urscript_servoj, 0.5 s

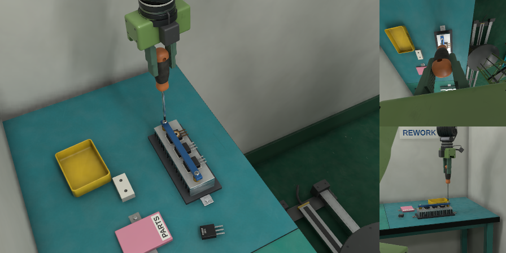R joints 4 29 106 0 45 -140, 788 -56 230, 0 0 -100, -70 -72 0, 31. Torso joints 599. Base. Camera 625 533 769, 12 -64 -76, -99 -17 -1
servoj([0.0768, 0.4977, 1.8541, 0.0014, 0.7877, -2.4458])
rq_move(179)
set_torso([0.599])
set_base([0.000, 0.000, 0.0000])

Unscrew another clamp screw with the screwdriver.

servoj([0.0738, 0.4997, 1.8497, -0.0011, 0.7899, -1.6385])
rq_move(255)
set_base([0.000, 0.000, -0.0002])
